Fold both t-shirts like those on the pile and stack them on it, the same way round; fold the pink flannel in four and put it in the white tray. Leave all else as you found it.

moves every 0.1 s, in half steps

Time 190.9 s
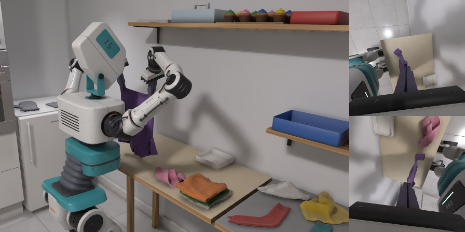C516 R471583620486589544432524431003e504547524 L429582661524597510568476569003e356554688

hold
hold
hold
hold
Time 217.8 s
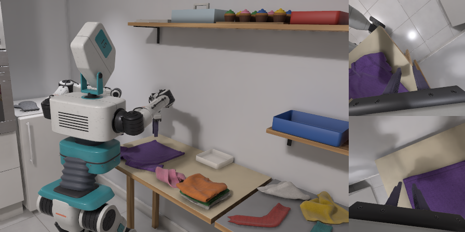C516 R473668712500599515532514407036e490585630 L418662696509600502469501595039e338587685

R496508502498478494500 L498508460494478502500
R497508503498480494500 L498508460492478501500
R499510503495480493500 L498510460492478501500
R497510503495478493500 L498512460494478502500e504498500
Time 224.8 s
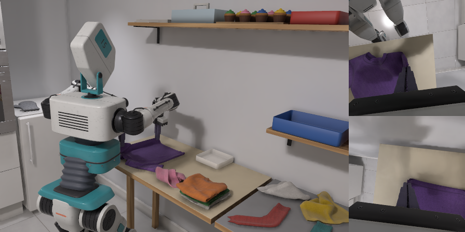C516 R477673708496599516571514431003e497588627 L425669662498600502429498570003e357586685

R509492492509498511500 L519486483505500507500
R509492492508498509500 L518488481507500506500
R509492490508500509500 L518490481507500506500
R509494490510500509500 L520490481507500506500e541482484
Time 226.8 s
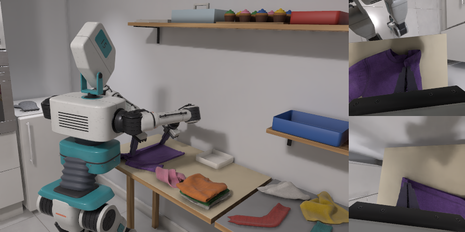C516 R486676700465583544562556445003e524597600 L443674645479596521432470567003e396586667

R504508498503500503500 L505514496
hold
hold
hold
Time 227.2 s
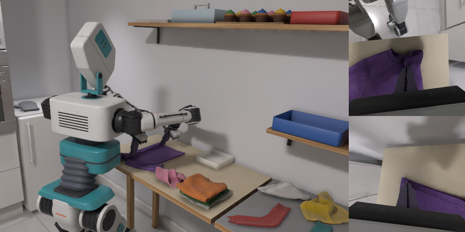C516 R486677700464582546561557446003e525598599 L444676644478595521432470567003e397588666

R499498498497500497510 L501500497501500502510
R499498498496500495517 L501500497501500502516
R500498500496500495500
R502500499495500493527 L502500499500500500526
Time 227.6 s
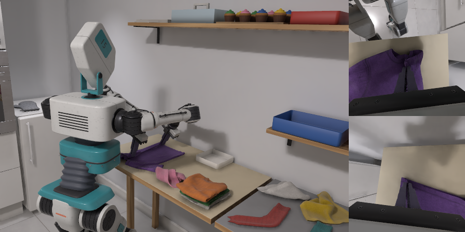C516 R486677699467584544563554444006e524597600 L444676644478595522432469567003e398588666

R504498498493500494500 L504500498
R503498497493500494504 L505500496499500498508
R505500496492502492500 L506500493496500495500
R508504492489502490500 L508502492492500491500
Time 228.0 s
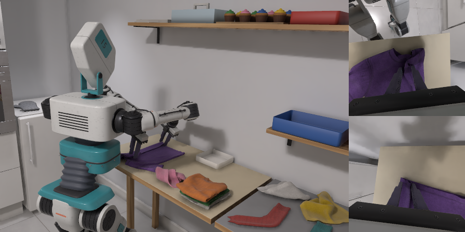C516 R487677698472588538566547441031e522594603 L445676643480596520431472567032e398588666

R510504489488502488500 L509502492489500490500
R513504486487502486503 L513502490489500490500
R515504485487500486500 L516502487489500490500e489498509
R516502487488502488500 L518502486489500490503e489500509
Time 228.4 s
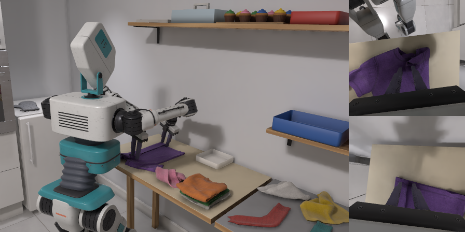C516 R489677696481593531569535437034e520590606 L448676641487598512430482569032e395588669

R515502485489502490500 L518500486489500490500
R513500486489500490500 L520500485489500490500
R514500487490500491500 L521500484491500489500
R514500487492502491500 L521500482491500489500
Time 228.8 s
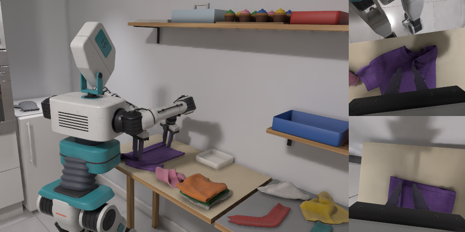C516 R493678693488597523571525434034e518588608 L452676637495600505429493570035e393590671

R515500485492502491500 L518498486488500488500
R515498485492500492500 L512498493489500490500
R515494485496500495500 L508494499494500492500
R514490481497500497500 L505488502
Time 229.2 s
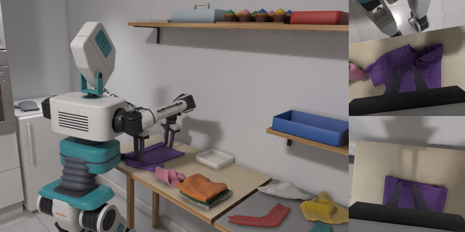C516 R496677689494598518571517432034e517585608 L455675635503600498429504570035e389592673

R512480477 L503480507500500496500
R512470477499500498500 L502470510500500496500
R511462476 L499462513500500496500
R510456474497500499500 L498456516503500497500
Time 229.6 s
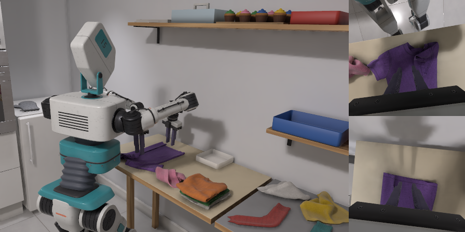C516 R499671684495598518572516432034e520582603 L456669637506600498429506570035e387589675

R510450472 L496450521503500497500
R508450473497500499500 L493450525501500497500
R505468482 L494470516e483480505
hold
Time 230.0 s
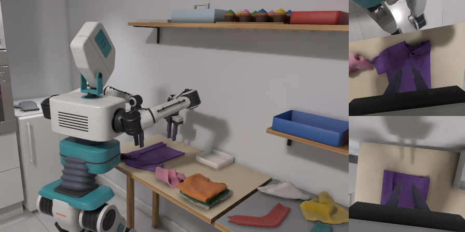C516 R501661679496599517572514432034e522577597 L454660642508600499429507570035e382584676

L500500500500500500500
hold
R498500501 B500500499
B500500491
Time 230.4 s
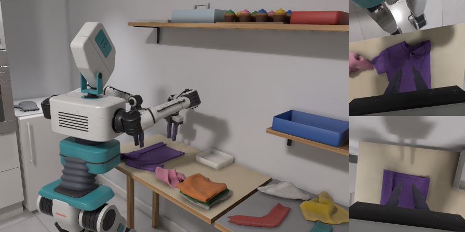C516 R501661679496599516572514432034e522577597 L455660642509600499429507570035e382584676

B500500476
R504500498 B500500459
R503500496500502500500 B500500446
L504500498500502500500 B500500438
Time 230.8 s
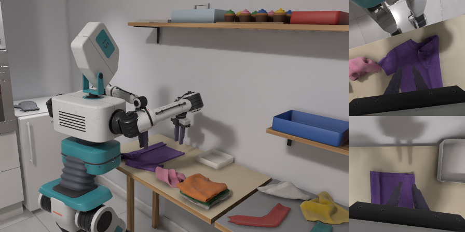C516 R512661666498599516563514423034e524577583 L462660635508600498437507578035e394584677

R502500499 B500500434
B500500436
R500500500 B500500444
B500500456
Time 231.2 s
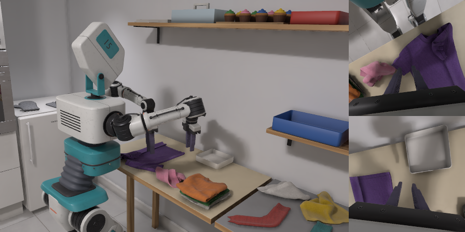C516 R529661640501599517545514412034e523577558 L474660619508600496456507589035e414584675

L498500501 B500500470
R497500503 B500500487
L497500503
R499500504
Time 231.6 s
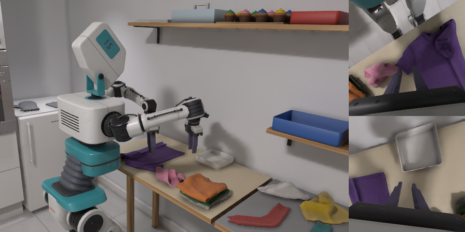C516 R531661635502599517542514410034e522577551 L475660617508600496459507591035e419584675

L500500500
hold
hold
hold
R488494481500494500500 L485500531501494499500
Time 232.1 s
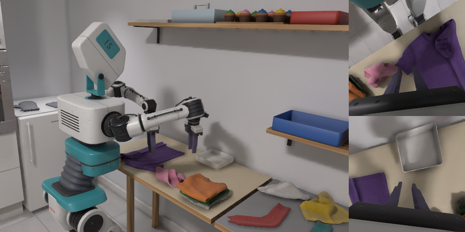C516 R531661636502599516542514410034e522577552 L475660617508600496459507591035e419584675

R477488464499490501500 L472502563501490499500
R471484458499488501500 L469500574501488499500
R470488460500488503500 L472502572501488499500
R470490460500488503500 L478502569501488499500
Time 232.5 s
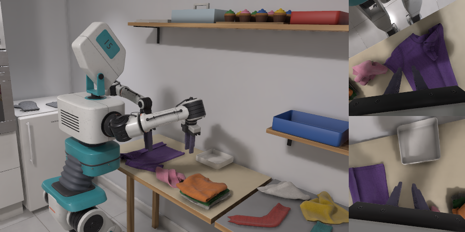C516 R525659627500599516549514414034e523576543 L469660631510600497451507587035e408584685

R468490461497488503500 L483504566503488500500e457498530
R467490463497488503500 L490504562503488500500e467496521
R465494461499488504500 L499502557503488500500e471496516
R464496463500488503500 L509502550501488499500
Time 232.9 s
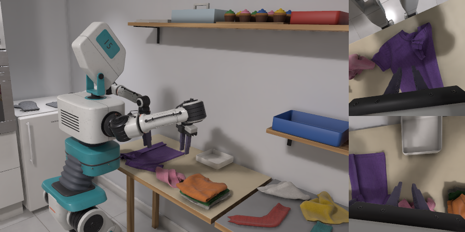C516 R518657619497599515557515419034e523576535 L466661645510599500444506582035e400584690

R462498464499488501500 L516504543501488499500
R458500465496490501500 L525504540503490500500
R452500468496492501500e496492484 L533504537503492500500
R445500472496494501500 L539506537501494499500
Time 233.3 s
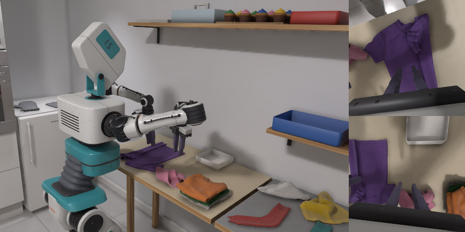C516 R508656611495599514563514424034e522576529 L472662654511599502438505578035e400585691

R435502476494494500500 L540506539501494499500
R430502482494492500500 L542506543501492499500
R428502486496492501500 L543506545501492499500
R427504490496492501500 L542508543501492499500
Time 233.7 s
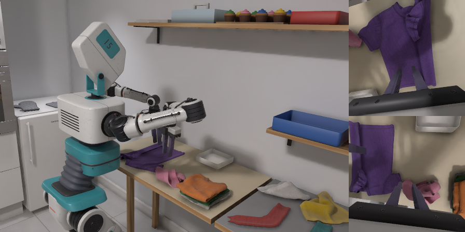C516 R493657607495599510567511427034e521573531 L481663664511599503433505574035e404588689

R428504495496492501500e495478538 L540508539501492499500
R435504499496494501500 L535508536501492499500e520504486
R442502503496494501500 L531508532501494499500
R449504508497496500500 L529508527
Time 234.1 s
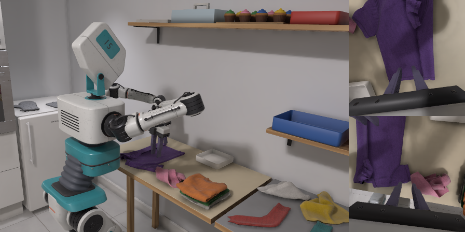C516 R479657606494600506571509430034e520569541 L489665672511599504429505571035e409589686

R453508509497498500500 L528510523501498501500
R456510512496500499500 L528508520
R456514512 L529508516503500500500
R457518513499500499500 L529510513503500500500
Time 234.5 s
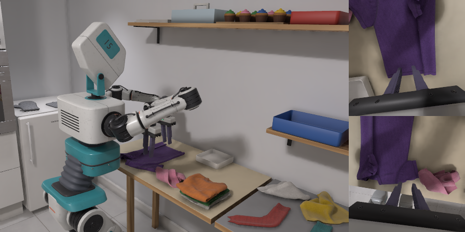C516 R469660609496600504571506430034e518566553 L495667676510599505429504570035e414592682

R457520513499500499500 L532512510
R459520515497500497500 L532512508501500501500
R459522518e473494565 L530512505504500501500
R461526521499500499500 L531512501
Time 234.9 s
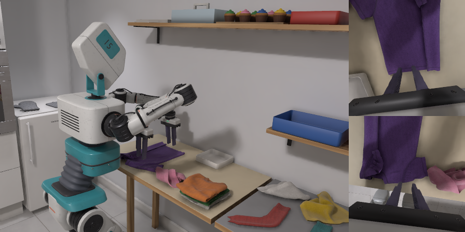C516 R459664612498600502571503430034e513565568 L502670678508599506429502570035e421596674

R466528522497500497500 L531512501503500500500
R467528523 L530512496501500501500
R468526525499500499500 L526512495
R481516515 L516506496
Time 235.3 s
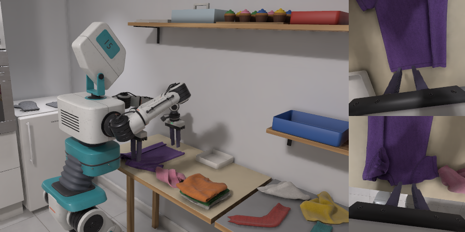C516 R453670617499600500571500430034e507567581 L508672677507600507429501570035e429599664

R494506506
hold
hold
R497508503 L500510500
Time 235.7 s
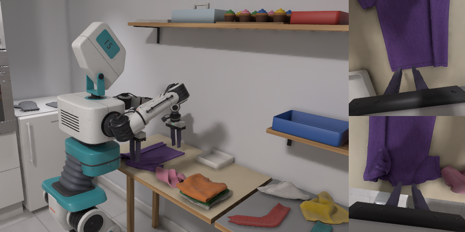C516 R451671618500600500571500430034e506568582 L509672677508599507429500570035e429599663

R494518506 L501518499
R493522504 L501522499500500503500
R494522506 L500520500
R494522506 L500522500499500501500
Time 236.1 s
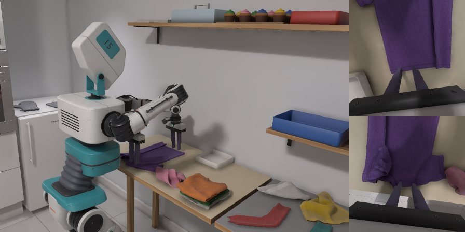C516 R450676619500600500571500430034e505570585 L509677677506600507429500570035e431602660

R494520506 L501520501
R497516503 L501514499
R499512501 L501510499
R500510500 L500506500
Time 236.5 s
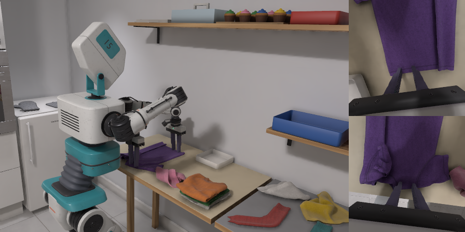C516 R449680620500600500571500430034e505572588 L509680677506600506429500570035e432605658

R500508500 L500506500
R500508500 L500506500
R500510500 L500506500
L500506500
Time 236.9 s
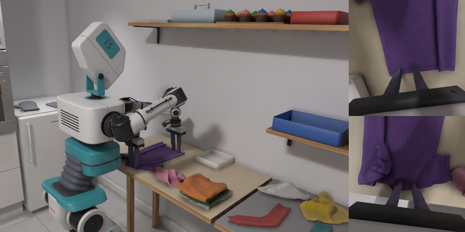C516 R449681620500600500571500430034e504573589 L509681677506600506429500570035e432605658

hold
R500506500500500500497 L500506500500500500497
R500506500500500500508
hold
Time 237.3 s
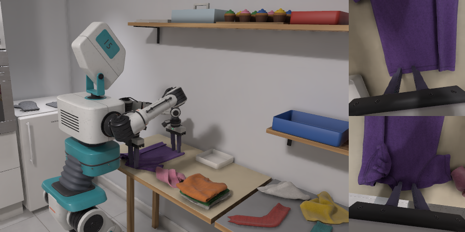C516 R449681620500600500571500430034e504573589 L509681677507600507429500570032e431605658

hold
hold
hold
R501506499500500500497 L500506500499500501497
hold
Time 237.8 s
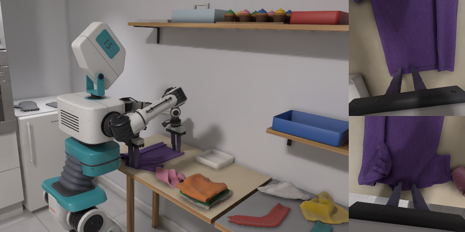C516 R449681620500600501571500430032e504573589 L509681677506600506429500570029e432605658

L500506500500500500497
hold
hold
hold
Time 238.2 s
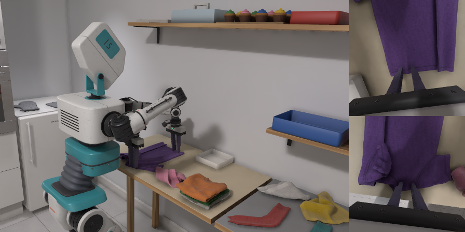C516 R449681620500600501571500430030e504573589 L509681677506600506429500570027e432605658

R501506499499500501496 L500506500500500500497
L500506500500500500508
R501506499499500499497
hold
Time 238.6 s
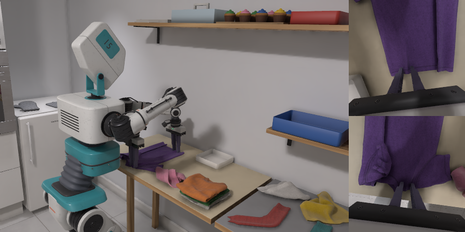C516 R449681620500600500571500430024e504573589 L509681677506600507429500570024e432605658

R500506500500500500497 L500506500500500500497
hold
R501506499499500501500
hold
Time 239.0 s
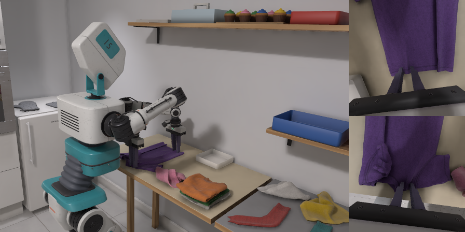C516 R449681620500600500571500430021e504573589 L509681677507600507429500570022e432605658

hold
hold
R501506499500500500497 L500506500499500501496
hold
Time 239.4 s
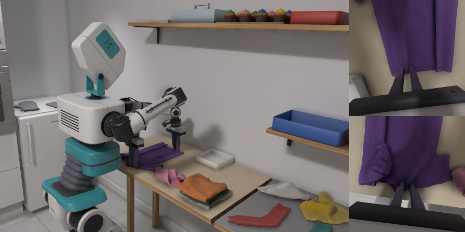C516 R449681620500600500572500430021e504573589 L509681677506600506429500570018e432605658

hold
hold
R501506499497500500496 L500506500500500500496
hold
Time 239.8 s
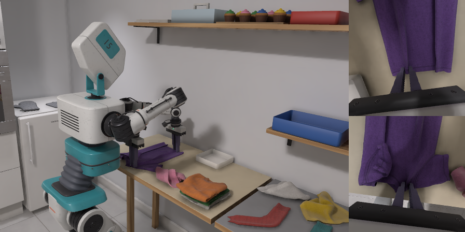C516 R449681620500600500572500430015e504573589 L509681677506600506429500570014e432605657

R501506499500500500500
hold
R501506499500500500496 L500506500500500500496
hold
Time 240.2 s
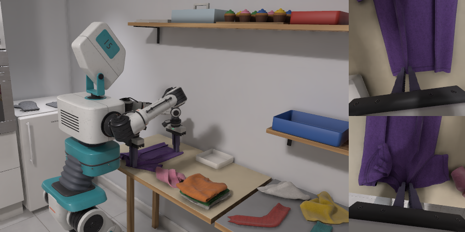C516 R449681620500600501572500430012e504573589 L509681677506600506429500570011e432605658

hold
hold
R501506499499500501497 L500506500500500500497
R501506499499500501505 L500506500500500500506
hold
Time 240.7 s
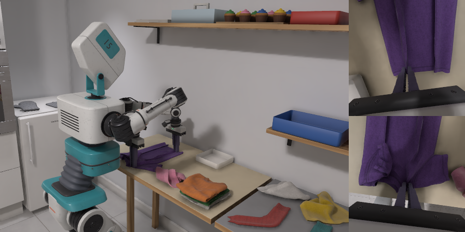C516 R449681620500600500572500430008e505573588 L509681677506600507429500570007e432605658

hold
R501506499499500499505 L500506500500500500497
hold
hold
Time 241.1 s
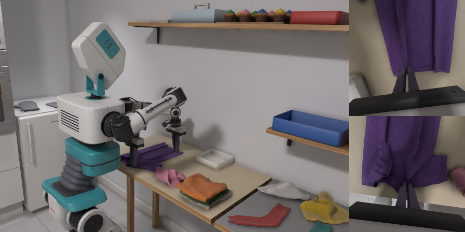C516 R449681620500600500572500430005e504573589 L509681677507600507429500570008e432605658

L500506500499500501506
hold
L500506500500500500500
hold
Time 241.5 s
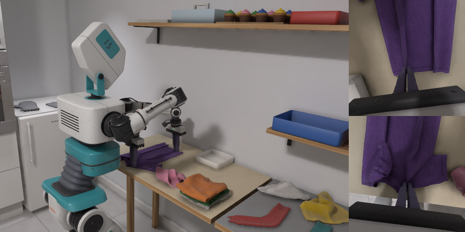C516 R449681620500600500572500430005e504573589 L509681677506600506428500570005e432605657

R501506499500500500490 L500506500500500500490
hold
hold
hold
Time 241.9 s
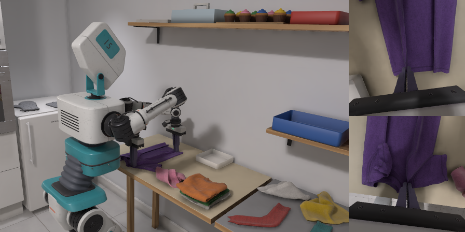C516 R449681620500600500572500430004e504573589 L509681677506600506428500570004e432605658

hold
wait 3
R499496499 L497496506499500499500
R499484499 L494486508497500497500
R499474499 L493476510496500496500
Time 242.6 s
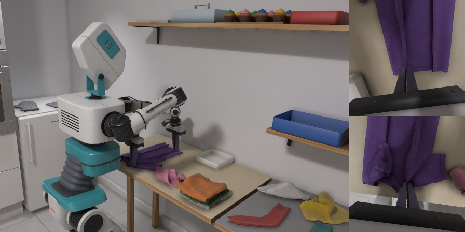C516 R449680620500600500572500430004e504572588 L509680677507600506429501570004e430604662

R497470497 L493470507496502493500
R496468499 L496466507e480472534
R497466500e499476487 L496464507496500496500
R499464499e500478486 L499464504496500496500
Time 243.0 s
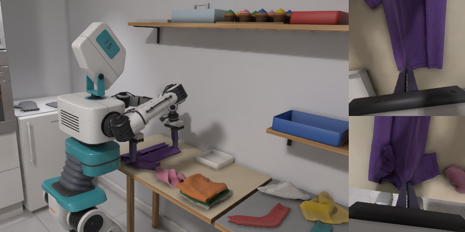C516 R448672619500600500572500430004e504568585 L507672679511599503429506570004e425598669

R500460500e502478482 L499462501494500494500
R501458499e502478482 L500458500494502491500
R500454497e502478479 L500454500492502489500
R499450499e502478479 L501448501489502486500
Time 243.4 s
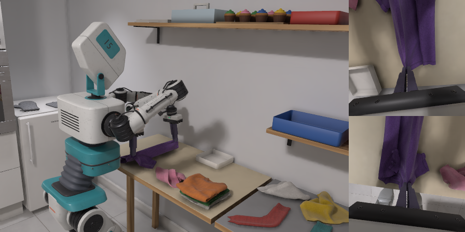C516 R448663619500600500572500430004e505563581 L507663680518598499430513571004e420594675

R501446499e502478476 L501444499489502486500
R503442500 L503440497489502486500
R503440497 L503442497487502487500
R503440497 L503442497489502488500
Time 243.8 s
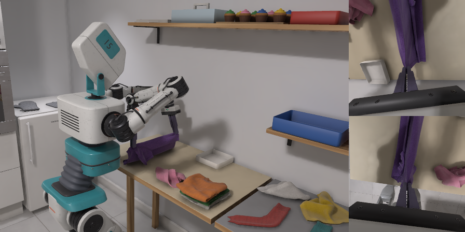C516 R449650619500600500572500430004e505558575 L508650679528595490434527570004e414590682

R503442497 L503440497490502487500
R504442496500500503500 L506440494490502487500
R506442494 L506442494490502487500
R509442492501500501500 L507442493490502487500e489482508
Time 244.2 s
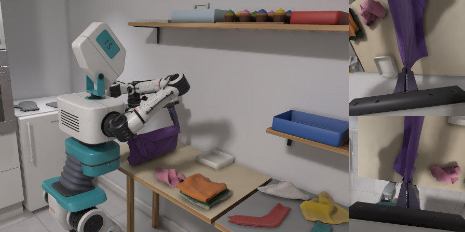C516 R450637618499600501572501430004e506555569 L509637678537591483438538568004e410587685

R507442490501500501500 L510442490490504487500e487480504
R510442490503500503500 L512442489492502489500
R512444489 L513444490492502489500
R513448487501500501500 L512448489492502489500
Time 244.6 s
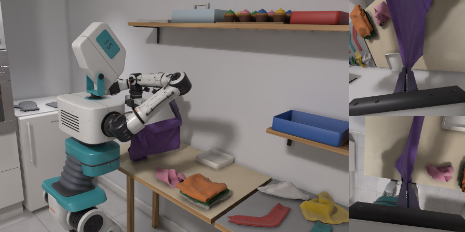C516 R452624616497600503572504430004e507552561 L511624676545586476443548567004e408583685

R513452487501500501500 L512450489492502489500
R512454489501500504500 L513452487492502489500
R513456487 L514456486494502491500
R513460487501500501500 L514460489494502494500
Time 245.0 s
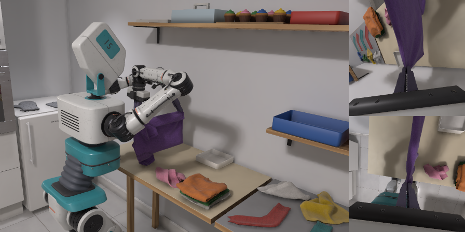C516 R455613613495600504571506430004e508551554 L514613673550581471448556565004e409581684

R512462486 L514462486494502494500
R514464486501500501500e499492473 L514464486494500494500
R514466486 L514464486494500494500
R514468486501500501500 L516468485494502494500
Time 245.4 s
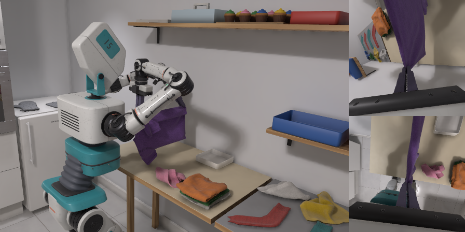C516 R458605610494600505571508430004e508550549 L517605670553578467451561563004e411578681

R514472486501500501500 L514472486496502493500
R510482490 L510484490
R503494497 L503494497499500499500
hold
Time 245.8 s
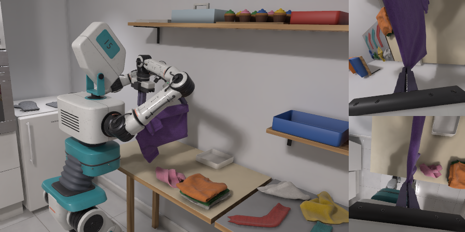C516 R460601608494600506571509430004e509550546 L519601668555576465453563562004e413578679

hold
hold
hold
hold
